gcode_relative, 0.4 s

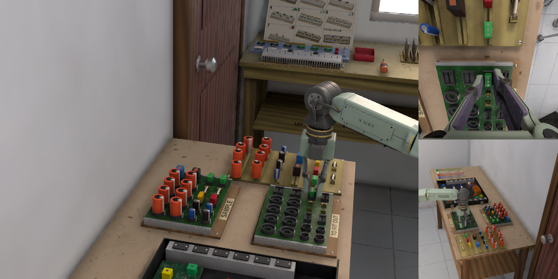R 708 -127 46, 0 0 -100, -77 64 0, 20. Base. Camera 1544 940 809, -40 -81 -43, -90 44 3

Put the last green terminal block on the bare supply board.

G91 G1 X-1.1 Y-1.9 Z11.8 A0.0 B0.0 C0.0 S24.2
